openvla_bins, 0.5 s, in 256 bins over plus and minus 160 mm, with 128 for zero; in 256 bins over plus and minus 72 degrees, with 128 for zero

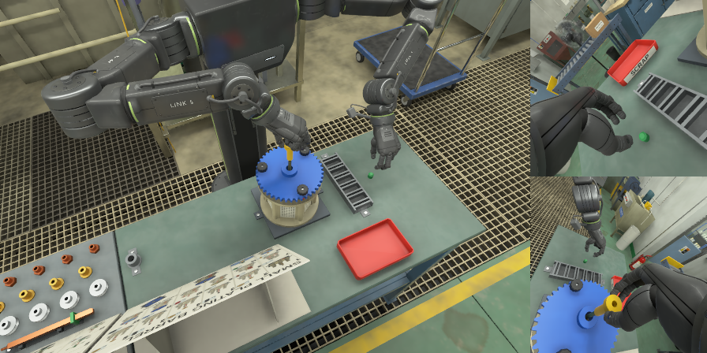R 59 -74 714, 4 55 83, 99 7 -10, 21, tips 13 21 104, 20 55 106, 6 54 105, -9 36 47, -19 35 43. L 327 -46 911, 6 57 82, -24 -79 56, 24, tips 13 -21 104, 20 -58 105, 5 -58 105, -8 -34 55, -17 -33 50. Base. Camera 824, -6 -56 -82

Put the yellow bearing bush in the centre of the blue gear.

129 134 136 128 128 128 18 128 128 128 128 128 128 128 128 128 128 128 128 128 128 128 128 128 128 128 128 128 77 128 128 128 128 128 128 128 128 128 128 128 128 128 128 128 128 128 128
